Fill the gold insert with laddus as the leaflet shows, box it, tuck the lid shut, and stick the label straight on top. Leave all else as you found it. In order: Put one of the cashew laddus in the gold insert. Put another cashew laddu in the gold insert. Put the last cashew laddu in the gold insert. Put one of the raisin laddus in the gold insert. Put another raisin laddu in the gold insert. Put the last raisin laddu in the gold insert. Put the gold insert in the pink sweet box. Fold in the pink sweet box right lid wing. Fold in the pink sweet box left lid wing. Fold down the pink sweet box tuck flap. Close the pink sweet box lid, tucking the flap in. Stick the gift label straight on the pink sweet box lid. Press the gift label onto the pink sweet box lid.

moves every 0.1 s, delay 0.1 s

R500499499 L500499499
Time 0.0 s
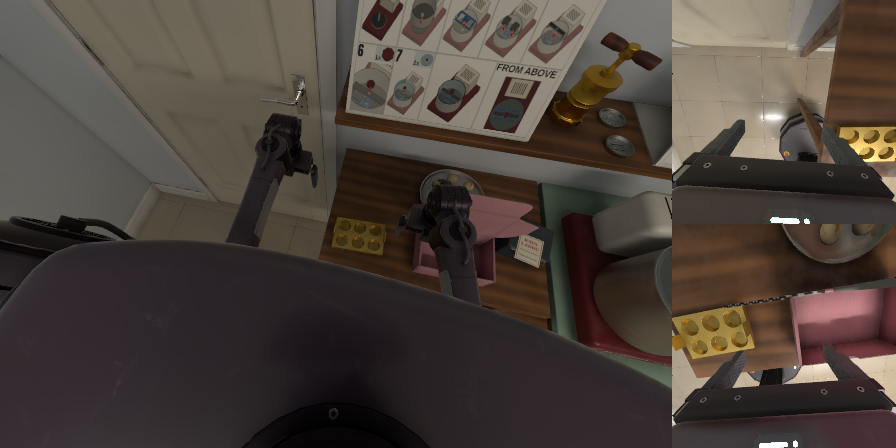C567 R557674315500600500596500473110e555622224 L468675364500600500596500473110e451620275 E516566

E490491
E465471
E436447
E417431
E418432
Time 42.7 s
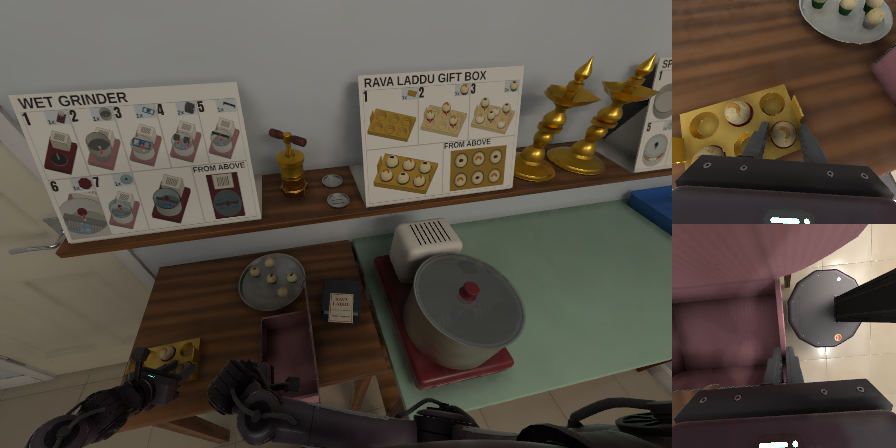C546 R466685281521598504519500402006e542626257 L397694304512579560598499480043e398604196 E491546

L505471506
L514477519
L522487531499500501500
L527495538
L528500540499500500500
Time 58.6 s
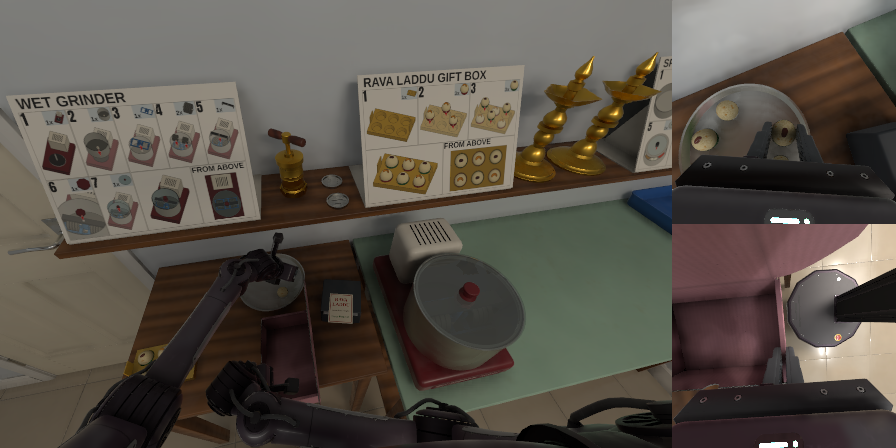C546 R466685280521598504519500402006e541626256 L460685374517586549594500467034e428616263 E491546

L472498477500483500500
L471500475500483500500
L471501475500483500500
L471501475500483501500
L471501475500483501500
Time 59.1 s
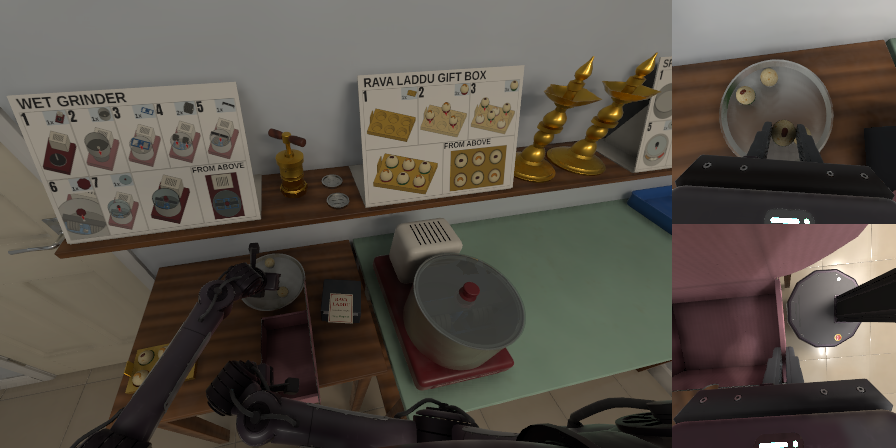C546 R466685281521598504519500402006e541626257 L445683361502586552600499497034e422622247 E491546

L472501474500483500500
L472501474500483500500
L471501475500483501500
L471500474500482501500
L472500474500482500500
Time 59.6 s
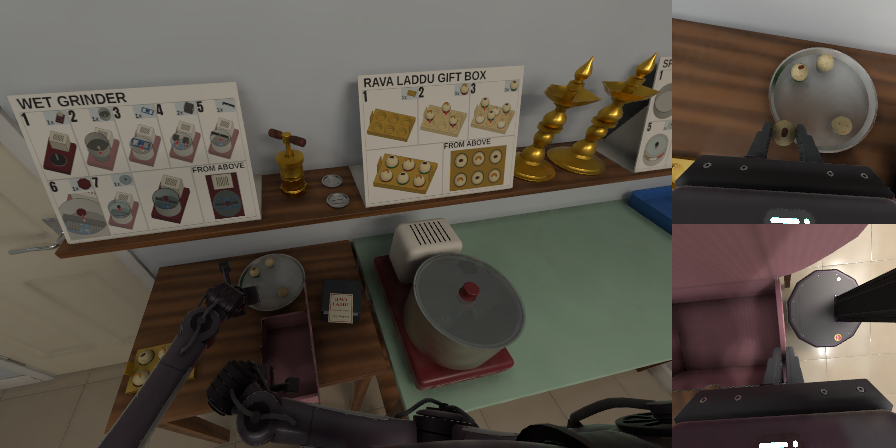C546 R466685281521598504519500402006e541626257 L428684348485586549596500529034e416623233 E491546

L471501474500483500500
L471501473500483501500
L471500473500483501500e490495485
L472500474500483500500e492495486
L472500474500483500500
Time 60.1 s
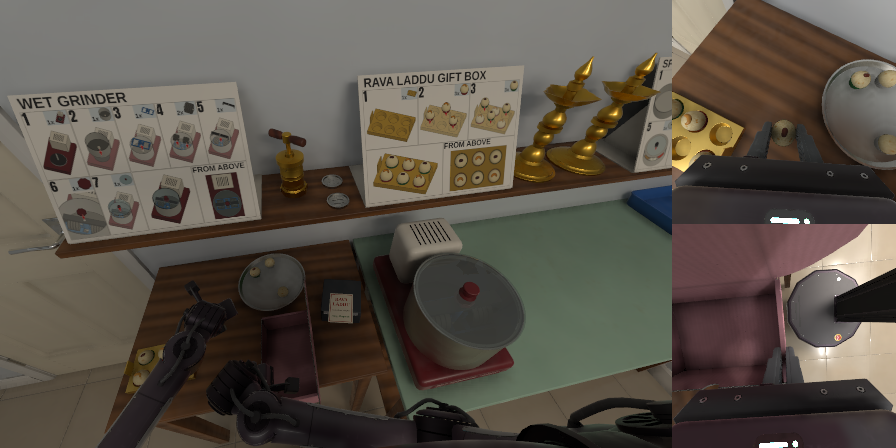C546 R466685281521598504519500402006e541626257 L412684333469586542580500559034e412621223 E491546

L472501473500483501500
L472501473500483501500
L472500472500482500500
L479499479500486500500
L491499490
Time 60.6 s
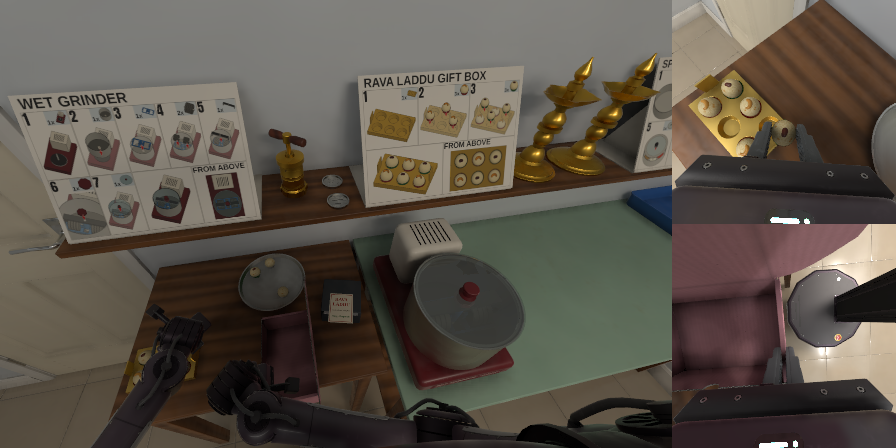C546 R466685281521598504519500402006e541626257 L395685318457586529556500583034e410619214 E491546

hold
hold
hold
hold
L501506499
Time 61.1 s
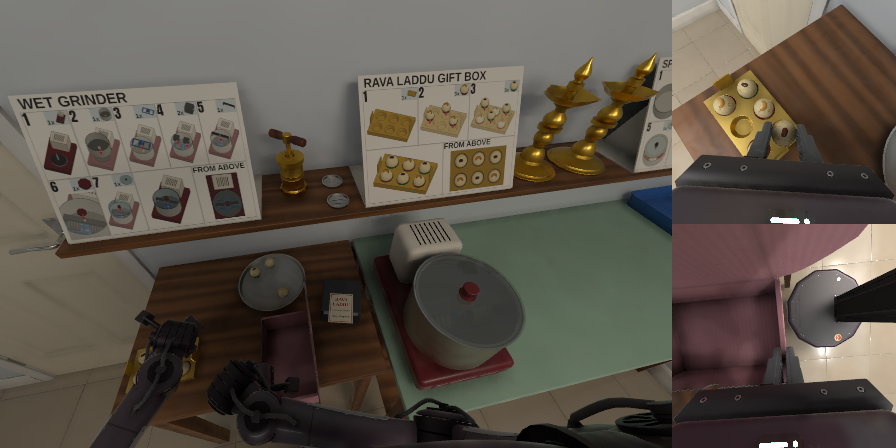C546 R466685281521598504519500402006e541626257 L393685316456586527552500585034e410619213 E491546

L500512500
L501514500
L501514500
L501514500
L501512500
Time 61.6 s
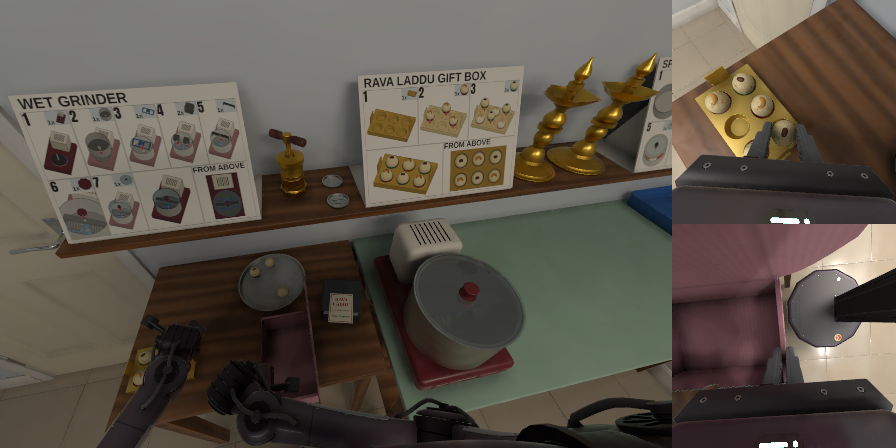C546 R466685281521598504519500402006e541626257 L392692316456586527552500585034e411620215 E491546

L501507500
hold
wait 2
L501499499500500500508
hold
hold
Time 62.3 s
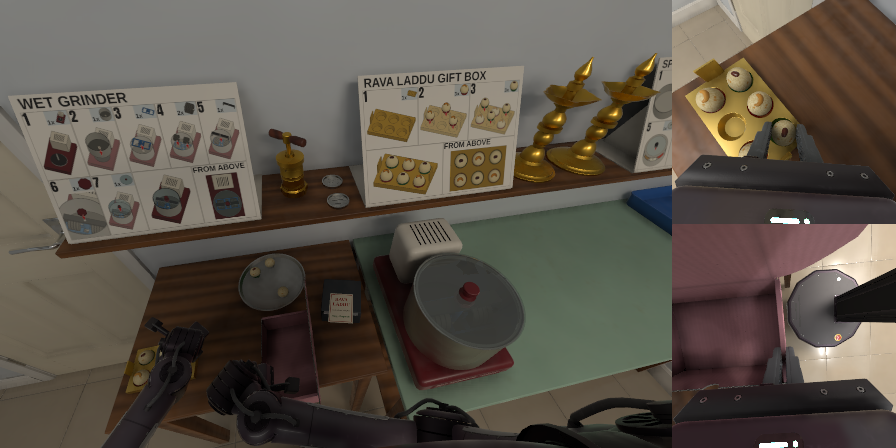C546 R466685281521598504519500402006e541626257 L392695317456586527552500585034e412620216 E491546

hold
L501491499
L501476499
L504471506500502501500
L511477517501507501500
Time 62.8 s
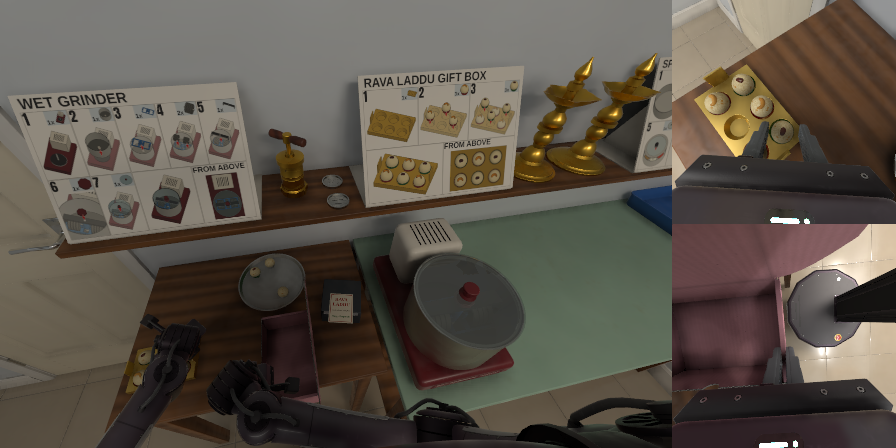C546 R466685281521598504519500402006e541626257 L393689317456586527552500585042e411620215 E491546

L517486529502511501500
L522495538502514501500
L525500543502517501500e502503529
L526501543502517501500
L525501542502517501500
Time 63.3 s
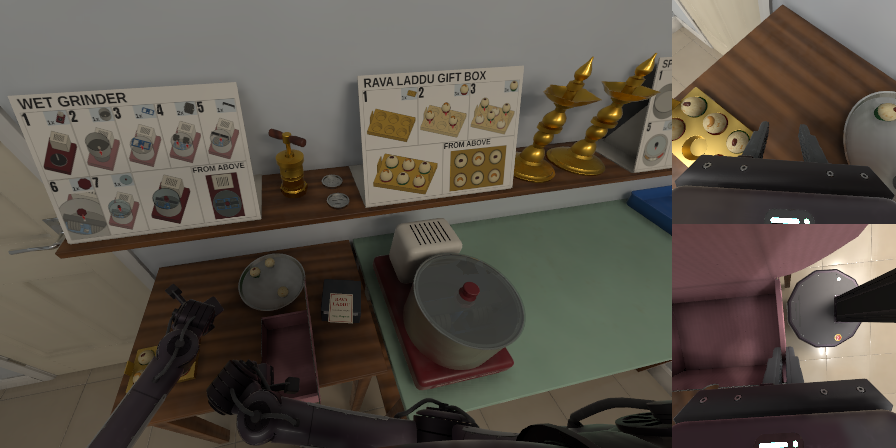C546 R466685281521598504519500402006e541626257 L403685336463584540572499569042e410620225 E491546

L526501542502517501500
L526501542502517501500
L526501542502517501500
L526500541503517501500
L526500541503517501500
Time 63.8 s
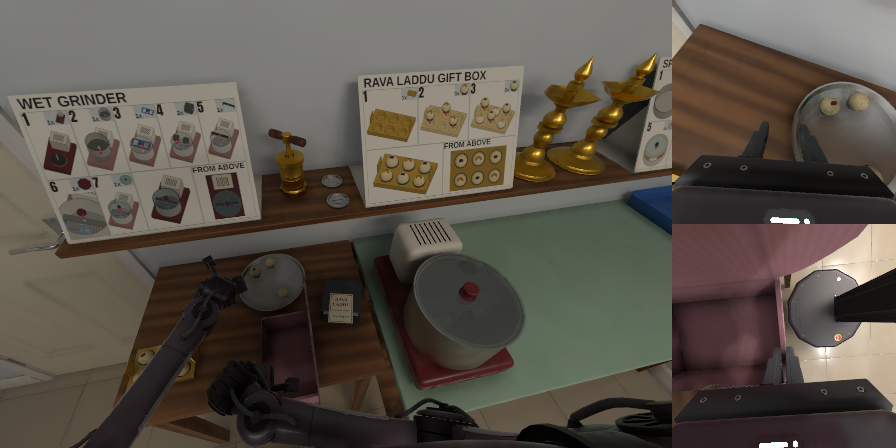C546 R466685281521598504519500402006e541626257 L417686360476581553590499543042e415621242 E491546

L526501541502517501500
L527501541502517501500
L520500531502513501500
L510499513
L502499500500502500500
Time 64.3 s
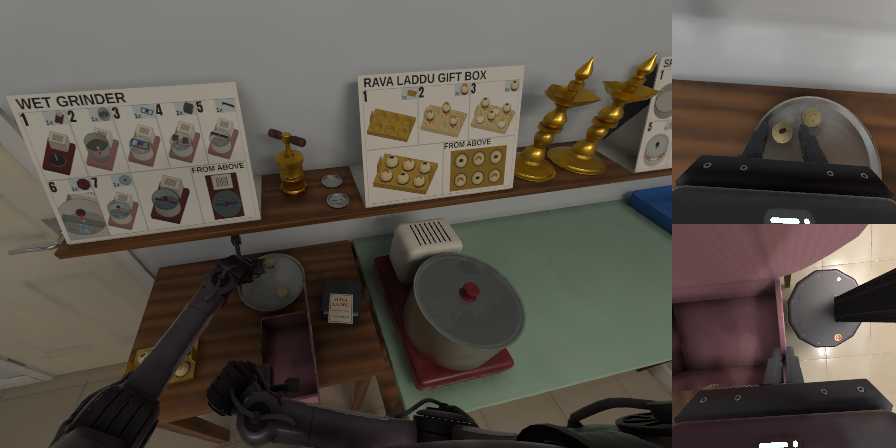C546 R466685280520598504519500402006e541626256 L428687380490579560599500516042e422616260 E491546

hold
L500498499
hold
L501503500500500500508
L500512500
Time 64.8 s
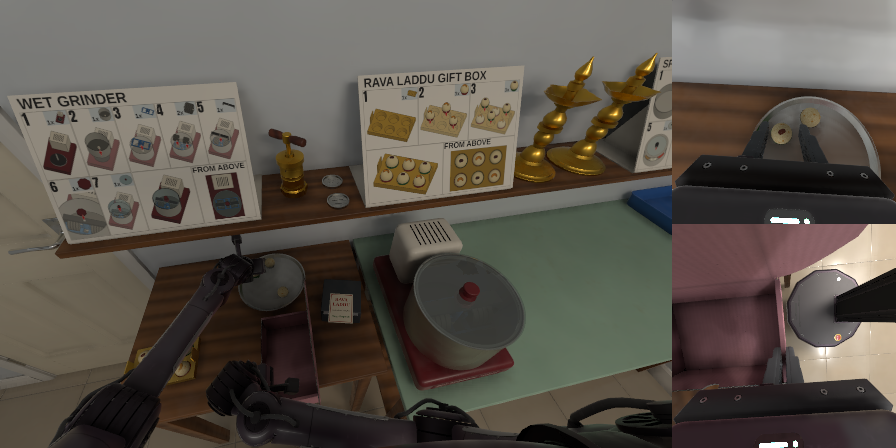C546 R466685281521598504519500402006e541626257 L429687380491579560599500515042e422616261 E491546

L500517501
L500518501
L500513500
L500505499
hold
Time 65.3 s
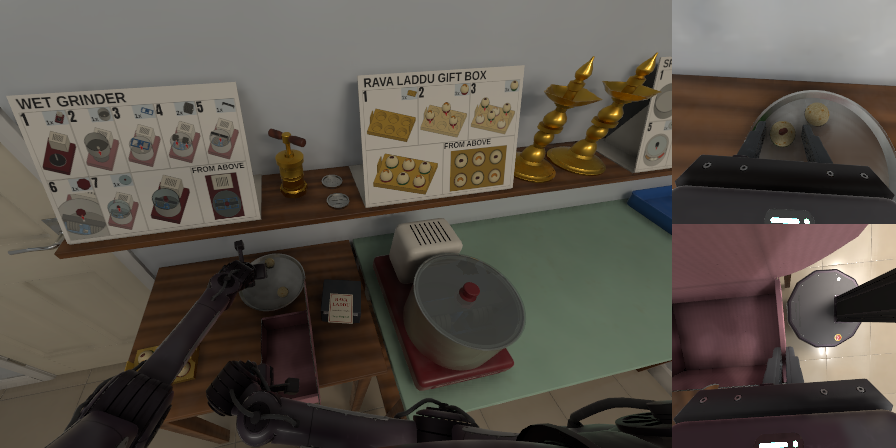C546 R466685280521598504519500402006e541626256 L428696381491579560599500515050e426614265 E491546

hold
L501499499
hold
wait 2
L501498499501500500497
hold
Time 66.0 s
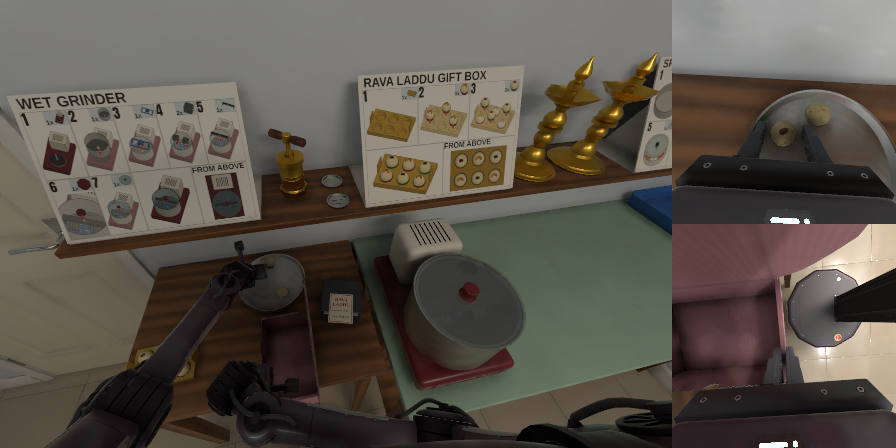C546 R466685280521598504519500402006e541626257 L428696381491579560599500515050e426614266 E491546

hold
hold
L501499499499500500496
L501499499500500500497
hold
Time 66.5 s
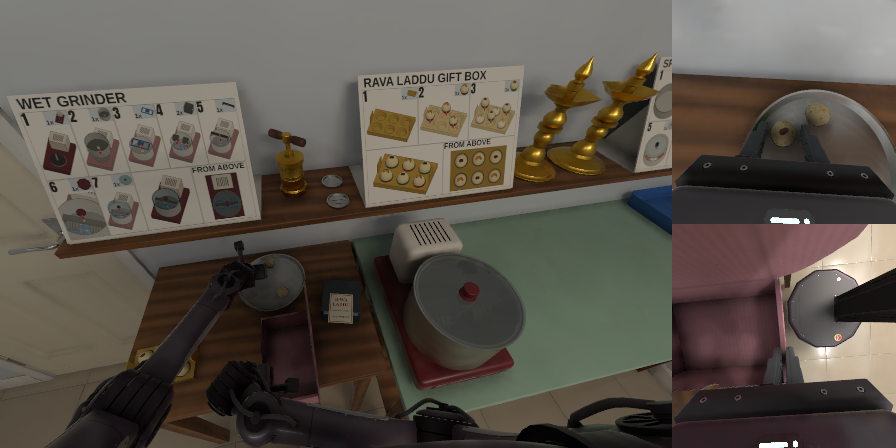C546 R466685281521598504519500402006e541626257 L428696381491579560599500515044e426614266 E491546

L501499498500500501497
hold
L501498499500500500497
hold
L501499499500500500497
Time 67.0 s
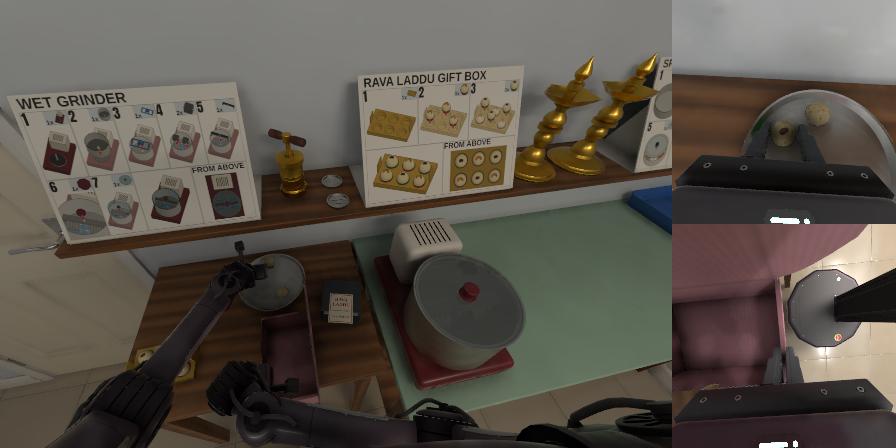C546 R466685281521598504519500402006e541626257 L428696381491579561599500515038e426614265 E491546

hold
L501499499500500500497
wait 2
L501490499
L501474499
L496467492500499500500
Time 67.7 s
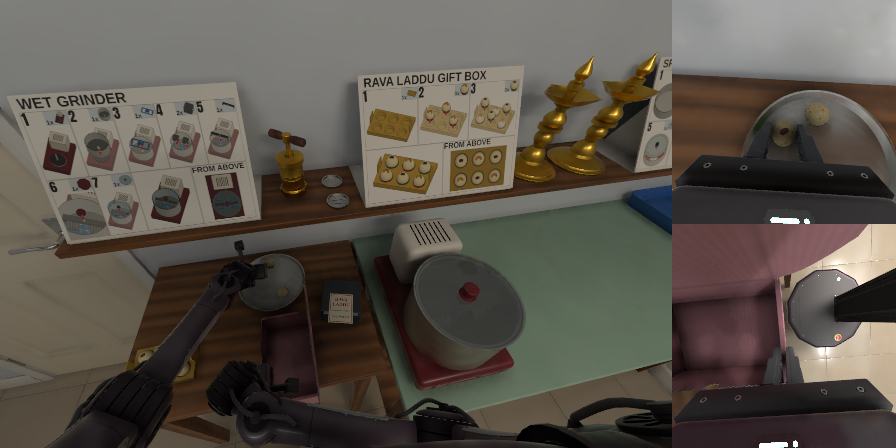C546 R466685280521598504519500402006e541626256 L428694381491579561599500515035e425615265 E491546

L490471480e478505476
L483482467500499500500
L477493458
L474500454500499500500
L474501453500498500500
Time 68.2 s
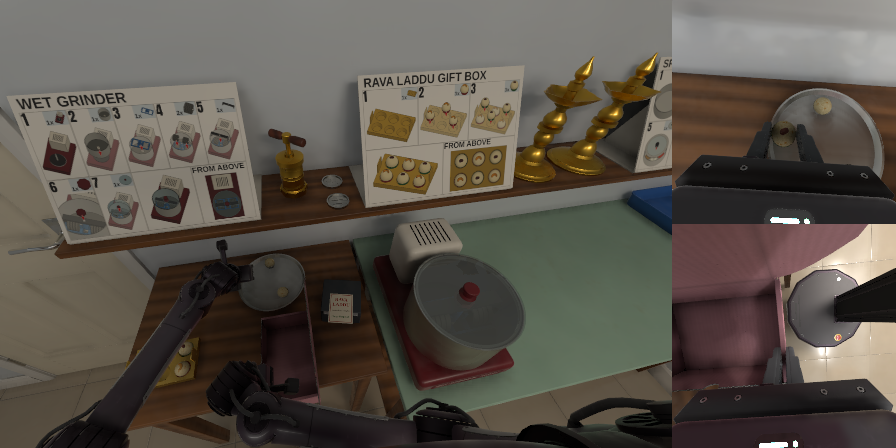C546 R466685280521598504519500402006e541626257 L421683368490579560599500517035e413618248 E491546

L474501453
L474502452500499500500
L474501452500498501500
L475501453e480485461
L475501453500499500500e480481462
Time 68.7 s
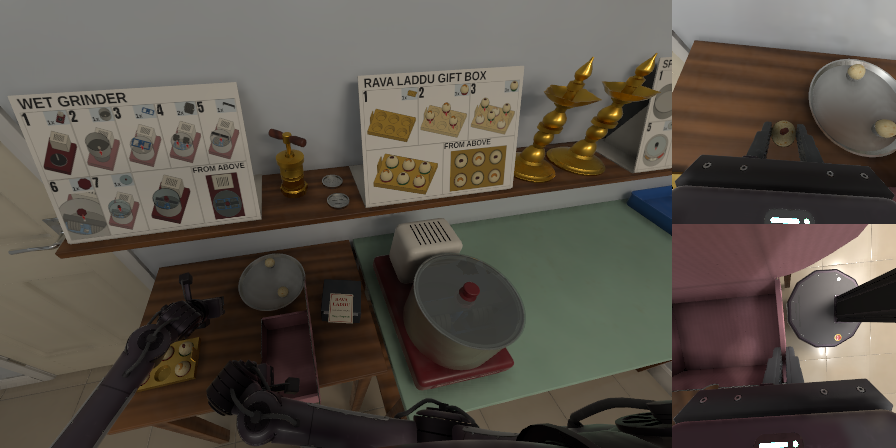C546 R466685281521598504519500402006e541626257 L406683342488579560598500520035e403616223 E491546

L474501453500498500500e483478463
L474501453500498500500
L475501453
L475501453500499500500
L474501453500498500500
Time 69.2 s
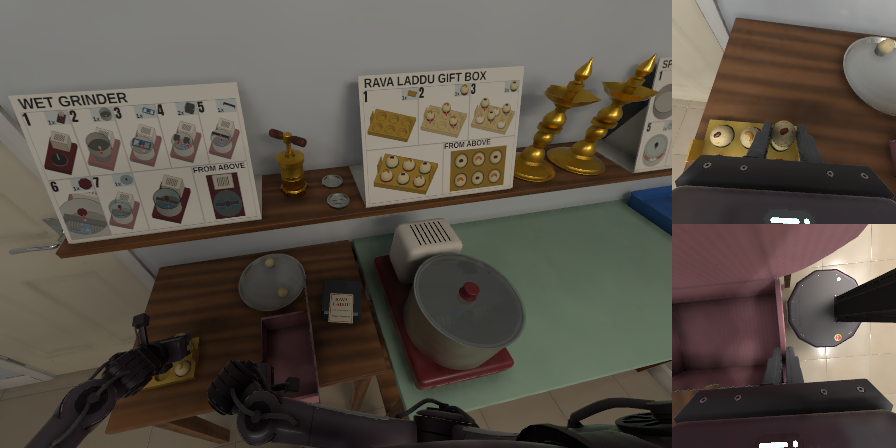C546 R466685281521598504519500402006e542626257 L392684316487579560598500522035e393602202 E491546

L480501464
L492500484
hold
hold
L501500499
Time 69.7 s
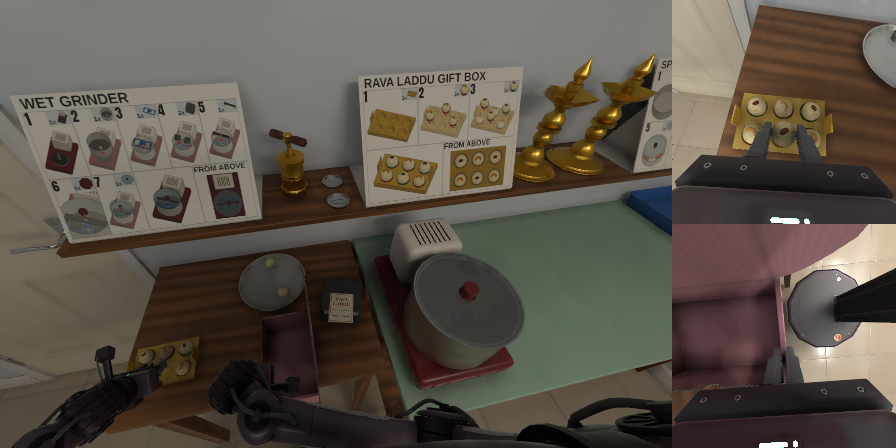C546 R466685281521598504519500402006e542626257 L383685302486579560597500523035e391594193 E491546

L501503498
L501509498
L501513499
L500514500
L500513500
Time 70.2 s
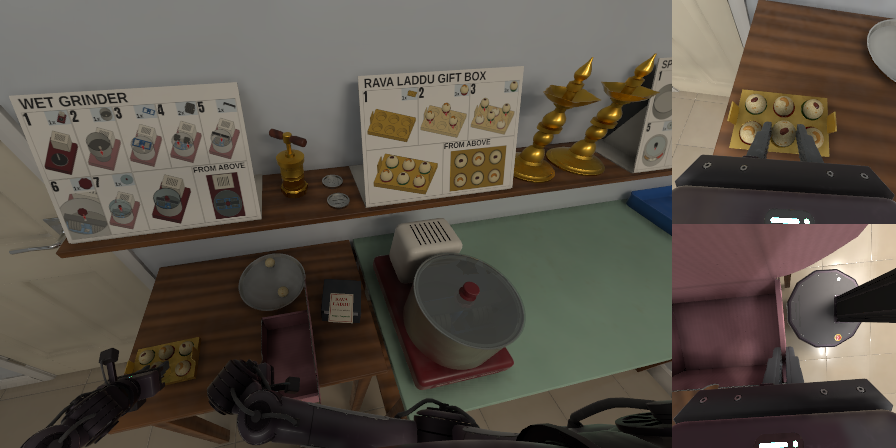C546 R466685281521598504519500402006e542626257 L383689302486579559597500524035e392596194 E491546

L500513499
L501510499
L501504499
hold
L501499499
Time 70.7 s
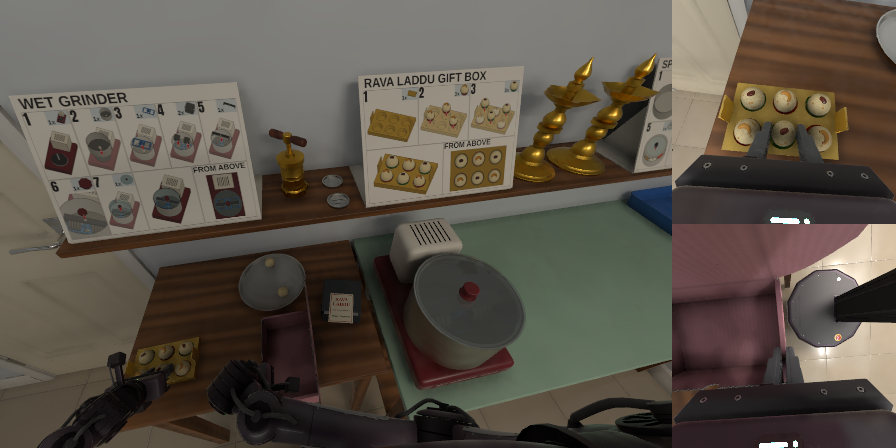C546 R466685281521598504519500402006e542626257 L383695302486579560597500524035e394599195 E491546

hold
L501499499500500500508
hold
hold
hold
hold
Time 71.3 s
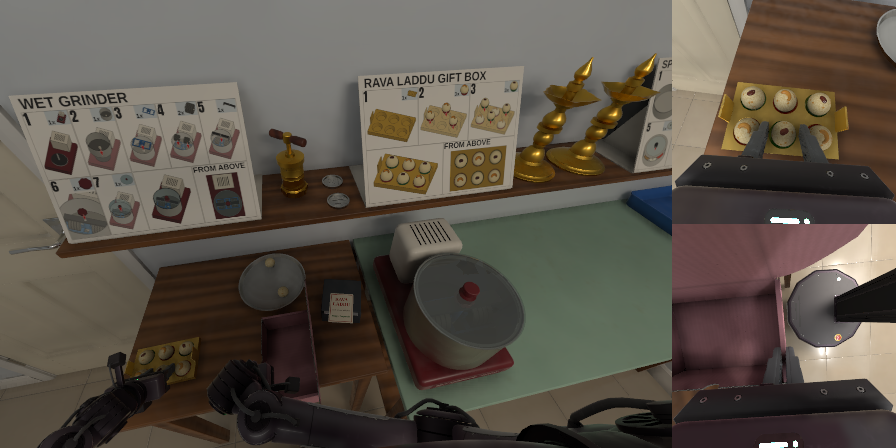C546 R466685281521598504519500402006e542626257 L383695302486579559597500524043e394599195 E491546

hold
R502499498500496500500 L501491500
R503499496500488500500 L501477500
R505499495500483500500 L496472500498500500500e486482498
R506499494500482500500 L486478500494500499500
R505499495500482500500 L477489501489501497500
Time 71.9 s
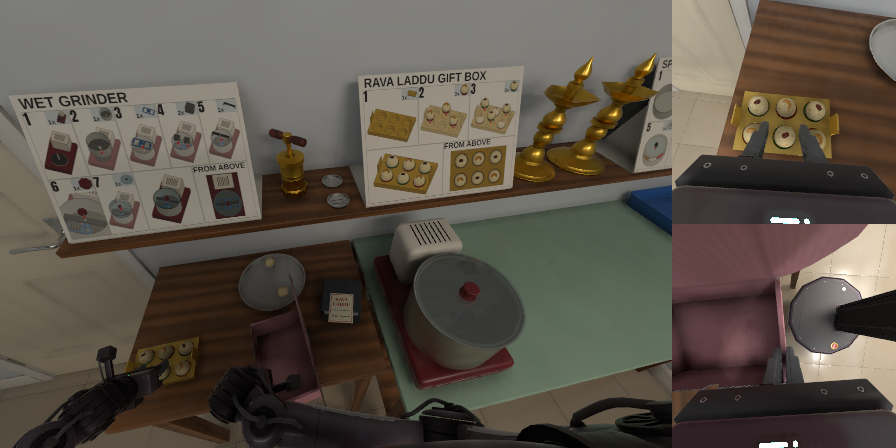C546 R468685280519598508538500407006e544626258 L381686302486581557597500524043e391595194 E491546

R506499497500482500500 L469498502485501497500
R506499499500481500500 L465503501484501497500
R507500501500482500500 L465504500483501496500
R508499504500482500500 L473502499487500497500
R509499507500482500500 L489499499494500498500
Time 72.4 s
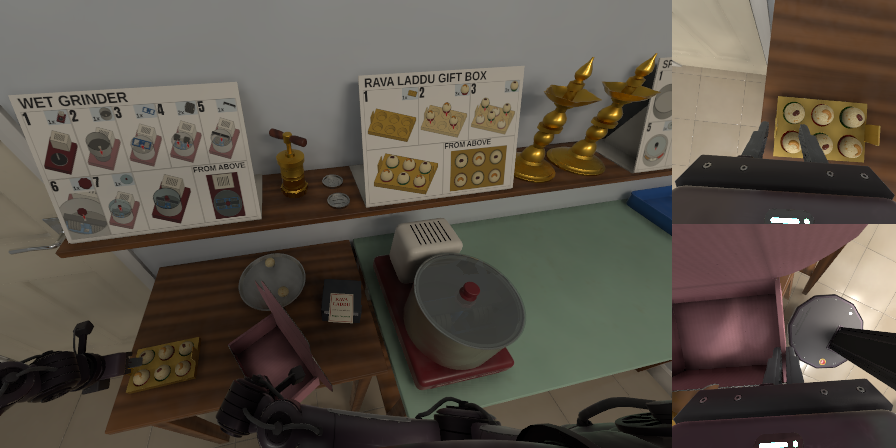C546 R471685279516598514568500426006e551627258 L363686303492594533598500522043e383593209 E491546

R510499509500482500500
R510499511501482501500
R509499514501482501500
R509500518500482500500
R509500521500482500500
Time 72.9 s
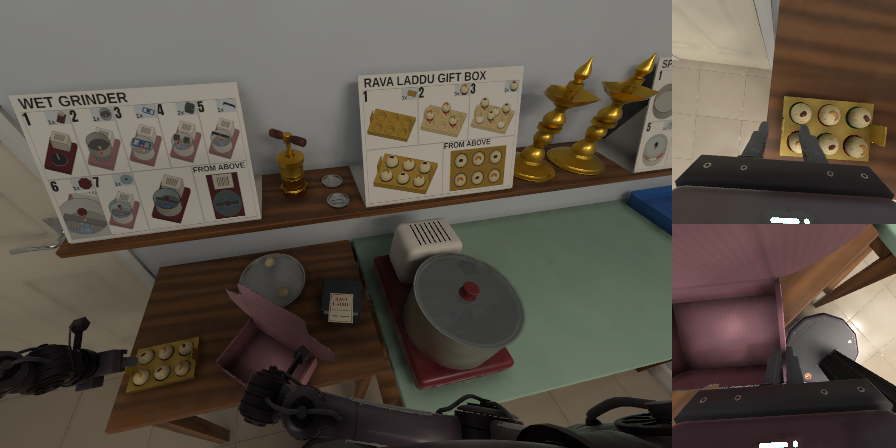C546 R475685286509598519589500455006e558627259 L362687303494595530598500522043e382593213 E491546

R510499523500482500500
R510499524500482500500
R511499526501482500500
R510499528501482500500
R509500530500483500500
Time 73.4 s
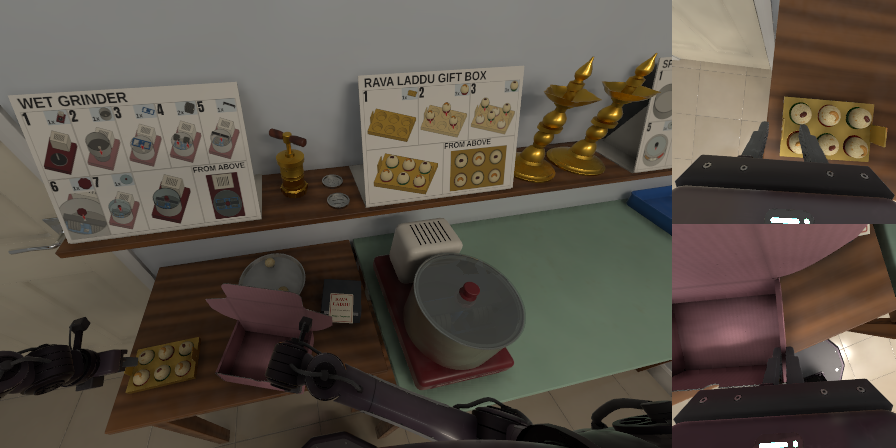C546 R480685300503598521599500490006e563627257 L362687303494595530598500522043e382593213 E491546

R507500531500483501500
R505500531501482501500
R503500523501486500500
R502499510500494500500
hold
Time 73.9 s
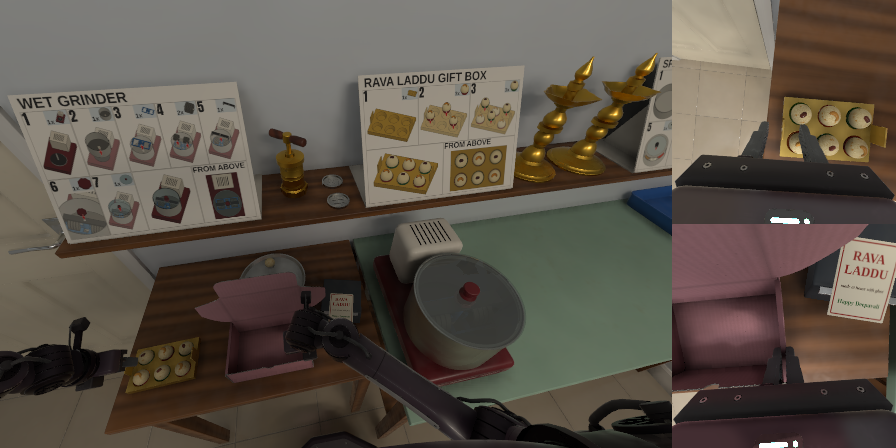C546 R482685315496598520598500519006e562627256 L362687302494595530598500522043e382593213 E491546

hold
hold
hold
R501500500 L501499499500500501471
hold
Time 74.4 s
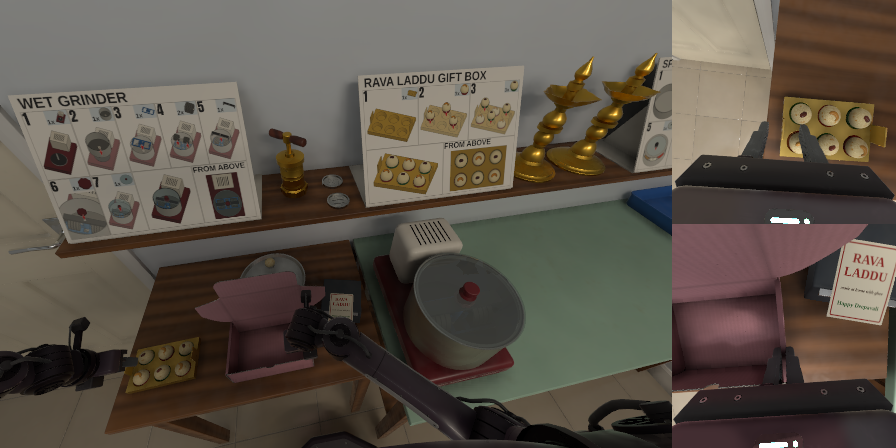C546 R483685315496598520598500519006e561627256 L362687303493595530598500522043e382593213 E491546

hold
hold
hold
hold
hold
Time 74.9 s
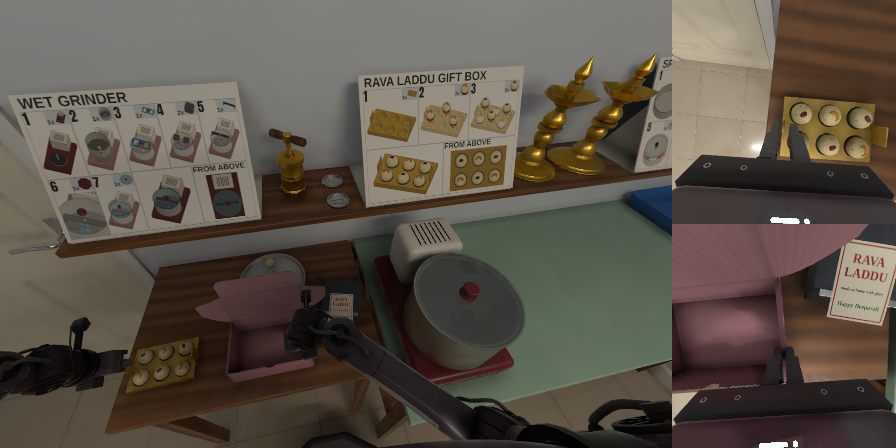C546 R483685315496598520598500519006e561627256 L362687302493595530598500522014e382593213 E491546

hold
L501503499
L501512499
L501518499
L501519498
L500514499
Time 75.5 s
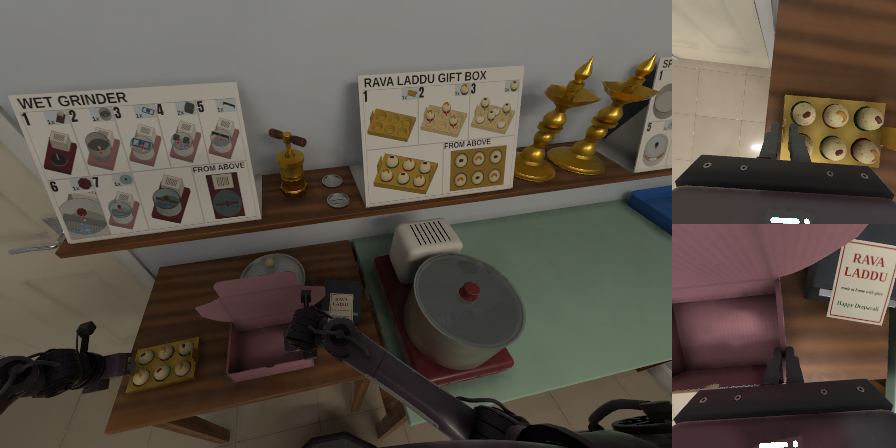C546 R483685315496598520598500519006e561627256 L361693302493595530598500522014e383595214 E491546

hold
L501499499
hold
hold
L501499499500500500486
hold
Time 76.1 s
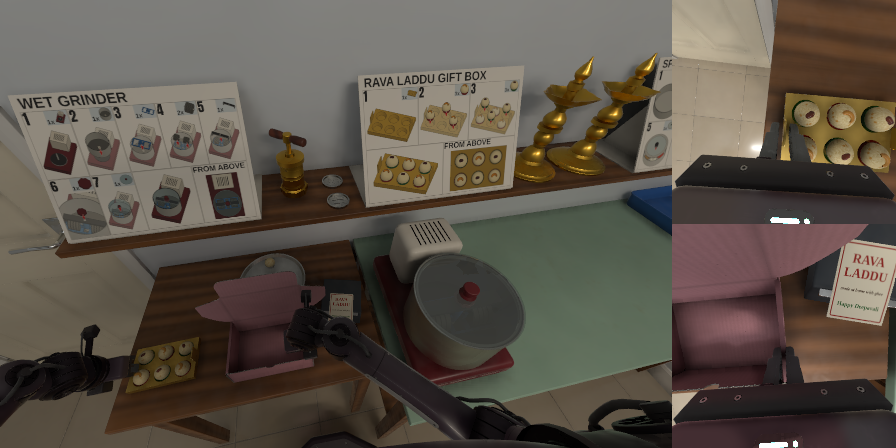C546 R483685315496598520598500519006e561627256 L361696302493595530598500522014e384597215 E491546

hold
hold
hold
hold
L501488499
L500470499
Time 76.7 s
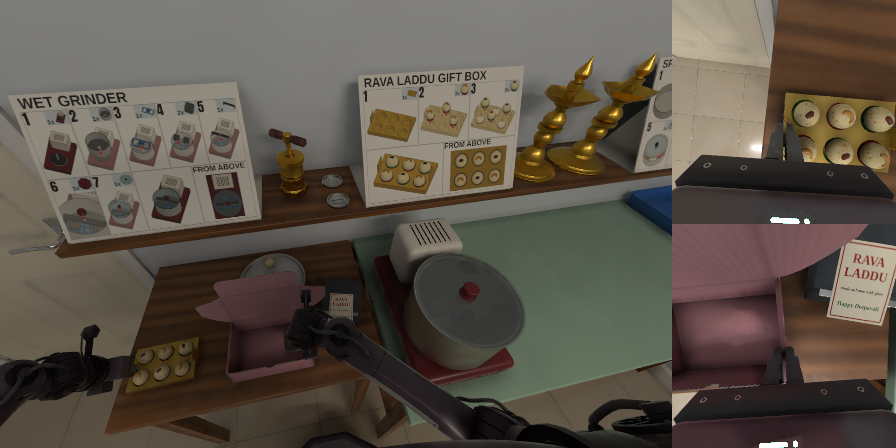C546 R483685315496598520598500519006e561627256 L361696302493595530598500522002e385597215 E491546

L501457500
L503455499
L512460499
L528470499
L542482499
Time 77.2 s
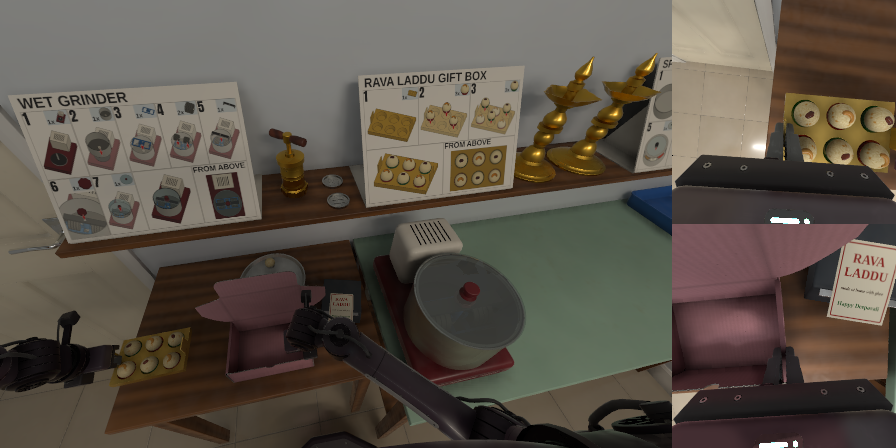C546 R483685315496598520598500519006e562627256 L363676302493595530598501522002e380588210 E491546

L549492499
L553498499500501499500e505509499
L553500500e506511503
L553499503501501499500
L551499506501501499500
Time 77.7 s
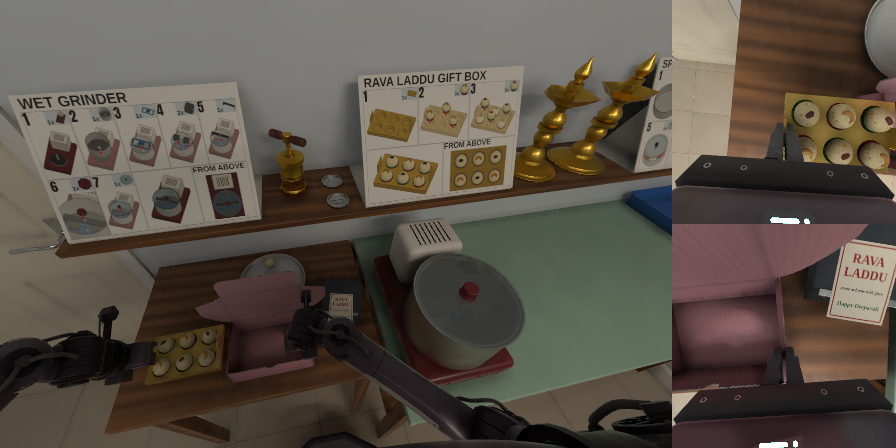C546 R483685315496598520598500519006e561627256 L389672302493595530598501521002e381590208 E491546

L550499507
L549499509500501499500
L548499511
L547499513
L547499514500501499500
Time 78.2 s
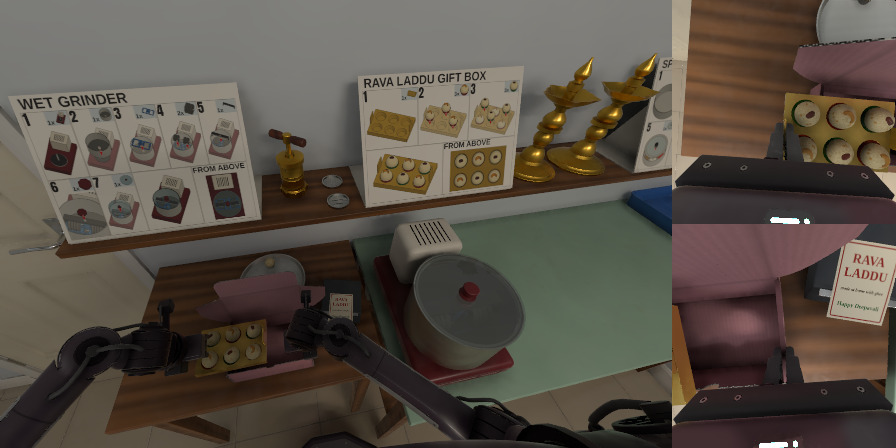C546 R482685315496598520598500519006e561627257 L416672307494595530598500520002e390604216 E491546

L547500514
L536499510
L517498504
hold
hold
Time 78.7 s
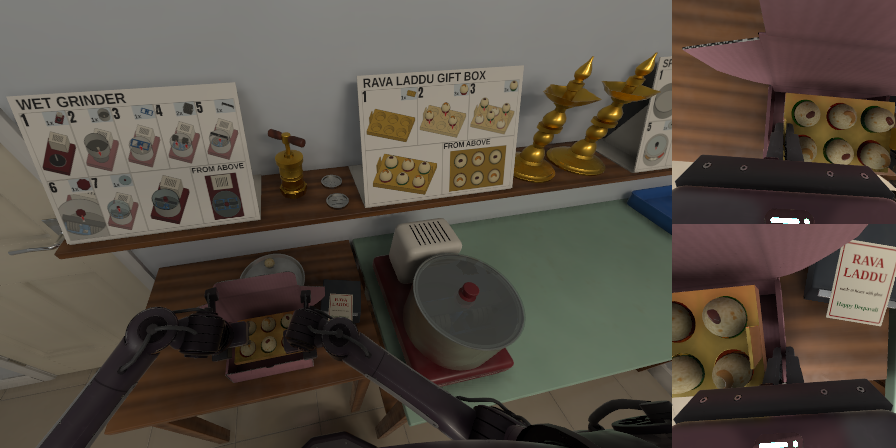C546 R482685315496598520598500519006e561627256 L435673313494595530598500519002e400615226 E491546

hold
hold
L502510502
L501521504
L500527502
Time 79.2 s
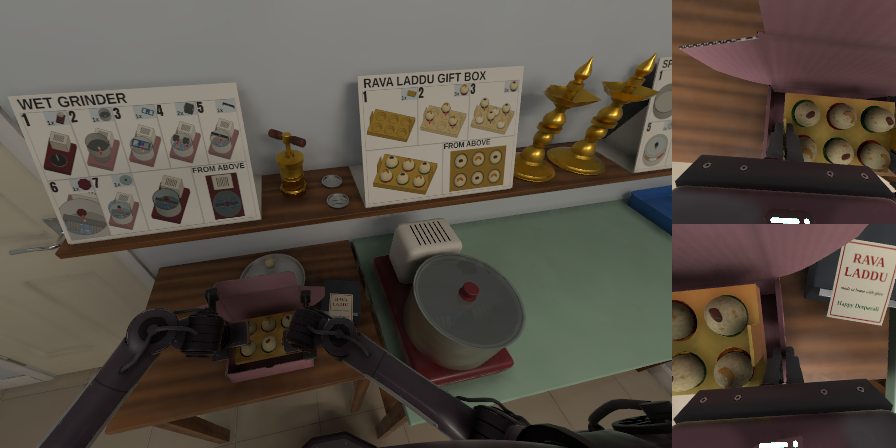C546 R482685315496598520598500519006e561627256 L436675314494595530598500519002e400614226 E491546

L500529500
L501530499
L500527499
L501521499
L501514499
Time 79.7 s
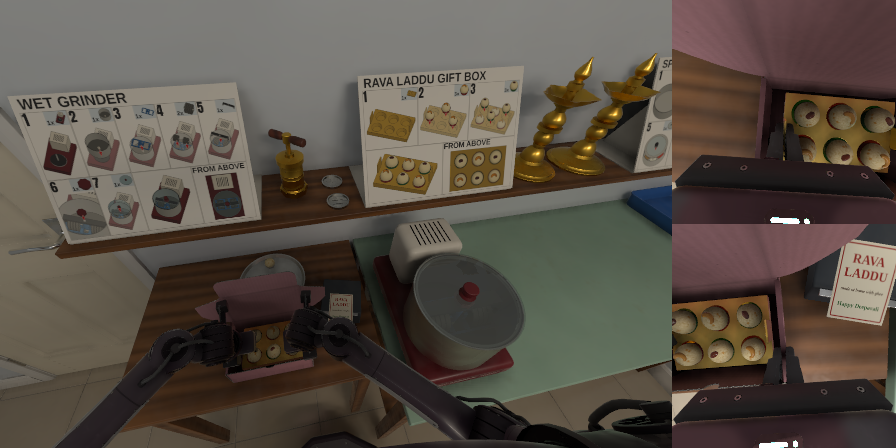C546 R482685315496598520598500519006e561627256 L435691314494595530598500519002e398613226 E491546

L501506499
L501501499
hold
hold
R501499499500500500517 L501499500501500500511
hold
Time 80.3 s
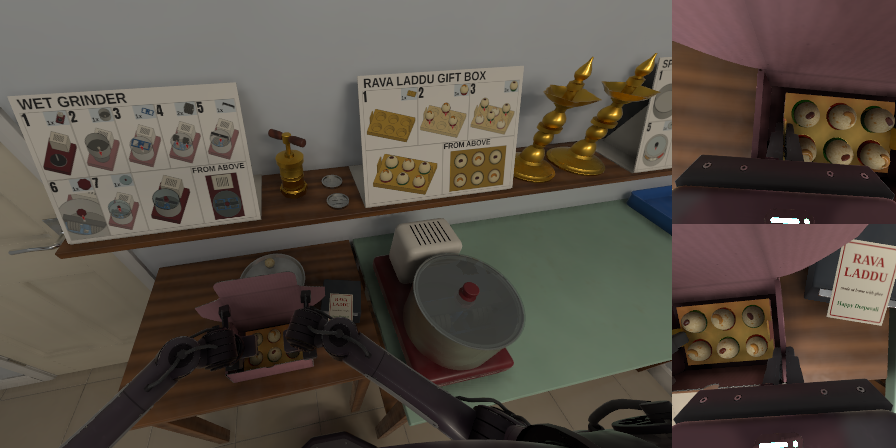C546 R482685315496598520598500519006e561627256 L435695314494595530598500519002e398612226 E491546

L501499499500500500500
hold
hold
hold
R501497499 L501497499
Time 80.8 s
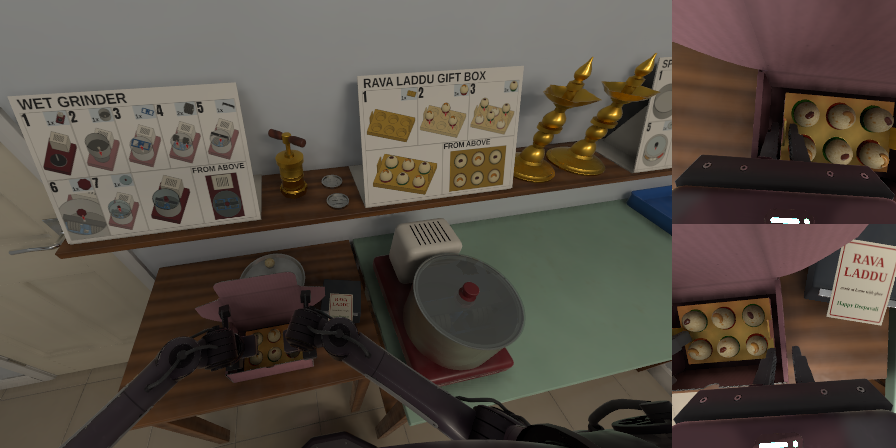C546 R482685315496598520598500519023e561627256 L435695315494595530598500519013e398612226 E491546

R502484497 L501484499
R503471495 L501471499e499500500
R505467497502498501500 L501466499
R509470503504496501500 L501466498
R515475514506492502500 L500470495502500501500
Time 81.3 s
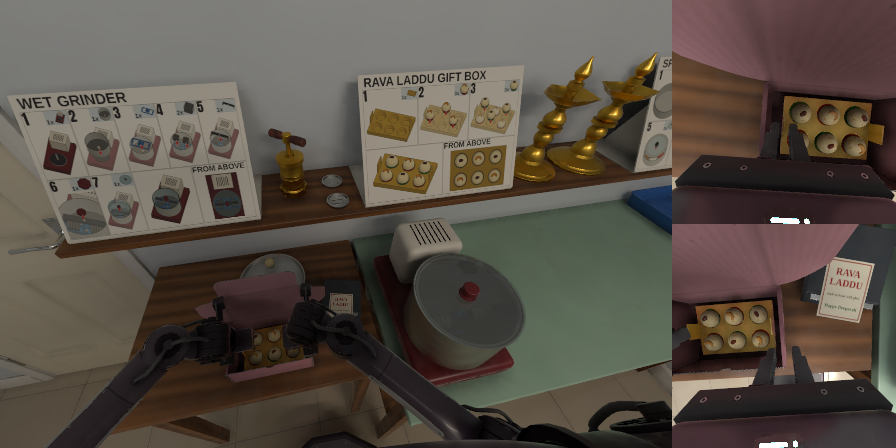C546 R484673314495597522598501521023e561628253 L435683315494595531598500519013e397612226 E491546

R518482523508489504500 L499477491506500502500
R518486524509489504500 L498487487509500502500
R516487521508489503500e510498500 L498496484511500502500
R515487519507490503500 L499499482512500502500
R515488519507491503500 L498499482512500502500
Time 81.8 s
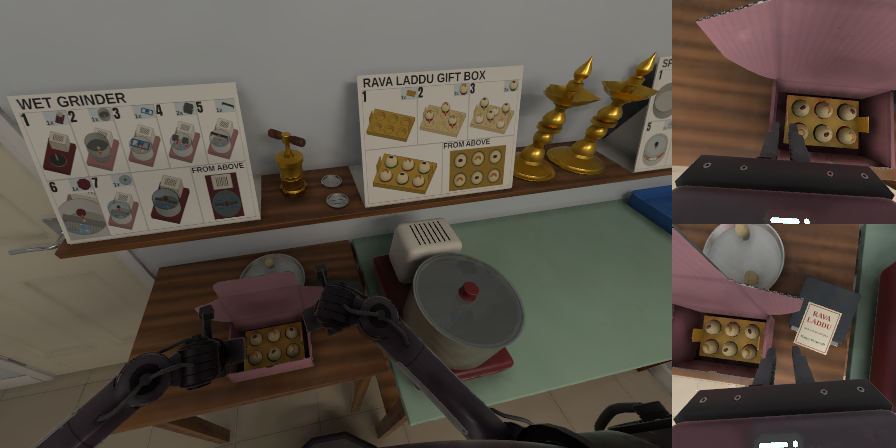C546 R492664326483593534591502541023e567627251 L434675308491589544598500519013e388603218 E491546

R515489519507491503500 L497500482511500502500
R515489520507490503500 L497500482512500502500
R514489522508490504500 L496499481514500503500
R510492525507491503500 L495498482512500503500
R501500531504495501500 L497498489507500502500
